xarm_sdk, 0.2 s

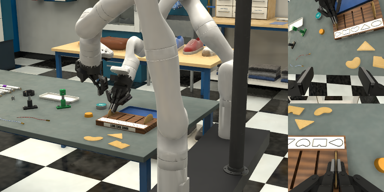R 509 -122 55, 5 68 -73, 100 -8 0, 3. L 466 116 213, 30 -49 -82, -89 16 -43, 85. Camera -437 1580 672, 41 -87 -28, -91 -42 -1
right.set_servo_cartesian([509.1, -121.9, 54.6, 179.9, -43.3, 85.6])
right.set_gripper_position(28)
left.set_servo_cartesian([466.1, 116.0, 213.4, -152.4, -22.9, -111.6])
left.set_gripper_position(847)

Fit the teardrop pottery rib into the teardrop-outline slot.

right.set_servo_cartesian([509.1, -122.1, 53.5, 179.9, -43.3, 85.6])
right.set_gripper_position(148)
